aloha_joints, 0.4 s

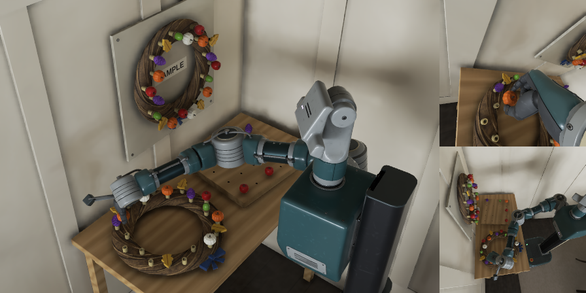R joints 79 -5 -90 61 43 -97 107, 633 110 133, 2 -2 -100, 76 -65 3, 21, tips 15 21 124, 15 71 125, 7 45 65, -10 42 58, -22 41 53. Torso joints 655. Base. Camera -247 903 1317, 43 -65 -62, -83 -56 0
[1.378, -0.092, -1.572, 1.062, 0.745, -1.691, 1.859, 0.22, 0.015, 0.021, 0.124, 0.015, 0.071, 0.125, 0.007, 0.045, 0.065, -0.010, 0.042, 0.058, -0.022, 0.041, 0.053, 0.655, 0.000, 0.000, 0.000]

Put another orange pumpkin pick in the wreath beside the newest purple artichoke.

[1.313, -0.106, -1.597, 1.032, 0.702, -1.648, 1.885, 0.07, 0.015, 0.027, 0.123, 0.015, 0.065, 0.124, 0.007, 0.045, 0.065, -0.010, 0.042, 0.058, -0.021, 0.040, 0.054, 0.655, 0.000, 0.000, 0.000]
